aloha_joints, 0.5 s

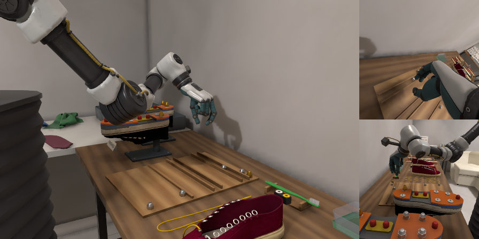R joints 22 31 80 -11 -106 92, 417 -555 166, 2 -4 -100, -30 -95 3, 22, tips 15 28 125, 23 65 125, 6 66 125, -10 40 66, -21 39 59. Torso joints 419. Base. Camera -602 -577 418, 97 10 -24, 10 -99 -1
[0.383, 0.536, 1.393, -0.194, -1.852, 1.611, 0.23, 0.015, 0.028, 0.125, 0.023, 0.065, 0.125, 0.006, 0.066, 0.125, -0.010, 0.040, 0.066, -0.021, 0.039, 0.059, 0.419, 0.000, 0.000, 0.000]

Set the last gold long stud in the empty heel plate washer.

[0.220, 0.758, 1.268, 0.075, -1.656, 1.703, 0.23, 0.014, 0.028, 0.124, 0.023, 0.064, 0.125, 0.006, 0.066, 0.125, -0.010, 0.040, 0.065, -0.022, 0.039, 0.059, 0.419, 0.000, 0.000, 0.000]
